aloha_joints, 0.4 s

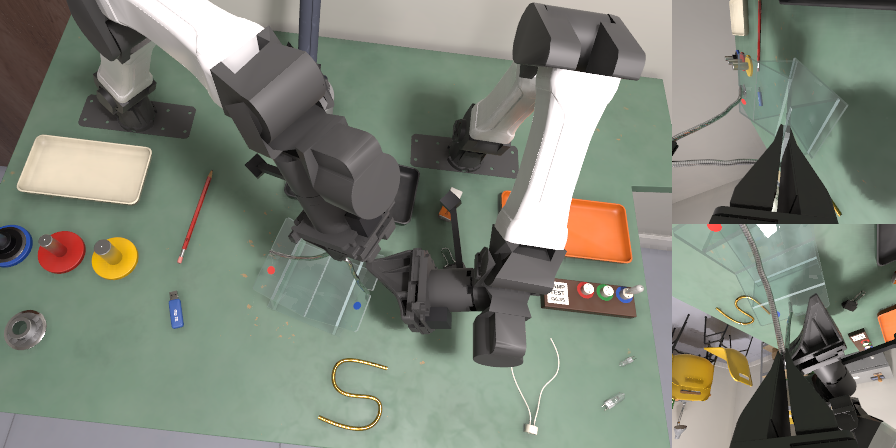R joints 54 28 57 63 88 -9, 341 80 1048, 28 44 -85, -88 47 -5, 4. L joints 2 11 122 41 28 -1, 317 140 943, 2 -88 -47, 13 47 -87, 4. Camera 542 66 1619, -39 2 -92, -10 99 6
[0.039, 0.188, 2.128, 0.718, 0.493, -0.021, 0.05, 0.935, 0.487, 0.998, 1.108, 1.535, -0.155, 0.05]

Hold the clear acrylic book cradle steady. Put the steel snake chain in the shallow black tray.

[0.039, 0.188, 2.128, 0.718, 0.493, -0.021, 0.02, 1.017, 0.493, 0.772, 1.271, 1.572, -0.135, 0.00]
